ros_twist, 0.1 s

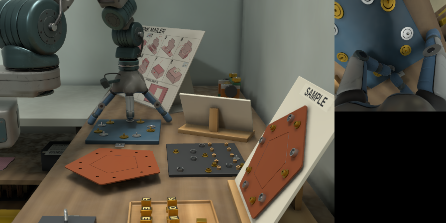R 503 145 10, 0 0 -100, 33 94 0, 6, tips 0 -12 128, 115 0 146, 0 13 128, -115 0 145. Base. Camera 81 -976 358, 42 87 -26, 90 -44 0

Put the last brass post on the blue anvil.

twist: {linear: {x: -0.001, y: 0.000, z: -0.012}, angular: {x: 0.00, y: 0.00, z: 0.00}}
gripper: {position: 0.003}
thumb: {thumb_x: 0.000, thumb_y: 0.000, thumb_z: 0.000}
index: {index_x: 0.000, index_y: 0.000, index_z: 0.000}
middle: {middle_x: 0.000, middle_y: 0.000, middle_z: 0.000}
ring: {ring_x: 0.029, ring_y: 0.000, ring_z: 0.019}
cmd_vel: {linear: {x: 0.000, y: 0.000}, angular: {z: 0.00}}
